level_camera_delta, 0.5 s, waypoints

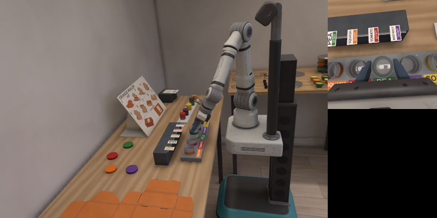R 77 649 1197, -51 85 14, 27 0 96, 53. Base. Camera 730, -5 39 92, 99 13 0

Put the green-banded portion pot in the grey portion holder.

R501524501500500500496 B500500500
